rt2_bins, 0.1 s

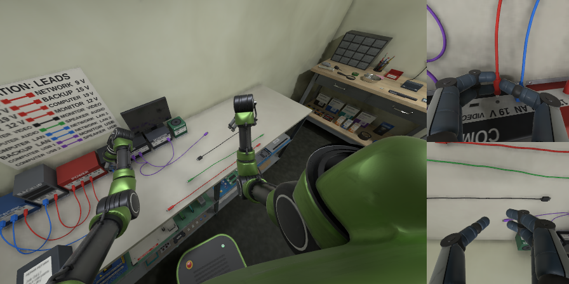R 584 -380 1046, 27 11 -96, -39 92 0, 29, tips 0 -23 145, 12 22 146, -12 23 147. L 686 282 882, -3 16 -99, -14 98 16, 5, tips 0 10 128, 12 -11 131, -12 -11 131. Base. Head -24 50. Camera 105 -32 1601, 58 -26 -77, -41 -91 0

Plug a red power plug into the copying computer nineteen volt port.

0 128 128 128 128 128 128 196 128 128 128 128 128 128 128 128 128 130 129 128 129 128 128 255 128 128 128 128 128 128 128 128 128 128 128 128 128 128
